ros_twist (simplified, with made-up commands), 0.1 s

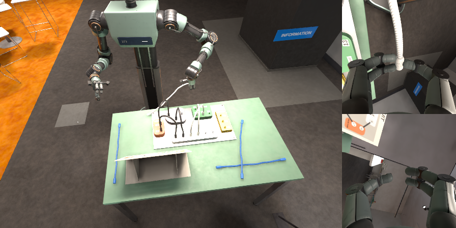R 533 -162 421, 90 44 -1, -17 36 92, 23, tips 0 -20 129, 12 19 131, -12 20 131. L 184 382 206, -50 1 -87, -84 -25 48, 11, tips 0 15 129, 12 -13 130, -12 -12 131. Base. Camera 1260 332 1188, -62 -7 -78, -6 100 -4

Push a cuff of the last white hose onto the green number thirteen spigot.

right_twist: {linear: {x: 0.000, y: 0.004, z: 0.000}, angular: {x: 0.00, y: 0.00, z: 0.00}}
right_gripper: {position: 0.023}
right_thumb: {thumb_x: 0.000, thumb_y: 0.000, thumb_z: 0.000}
right_index: {index_x: 0.000, index_y: 0.000, index_z: 0.000}
right_middle: {middle_x: 0.000, middle_y: 0.000, middle_z: 0.000}
left_twist: {linear: {x: 0.019, y: 0.013, z: -0.011}, angular: {x: -0.14, y: -0.03, z: -0.09}}
left_gripper: {position: 0.000}
left_thumb: {thumb_x: 0.000, thumb_y: 0.000, thumb_z: 0.000}
left_index: {index_x: 0.000, index_y: 0.000, index_z: 0.000}
left_middle: {middle_x: 0.000, middle_y: 0.000, middle_z: 0.000}
cmd_vel: {linear: {x: 0.000, y: 0.000}, angular: {z: 0.00}}
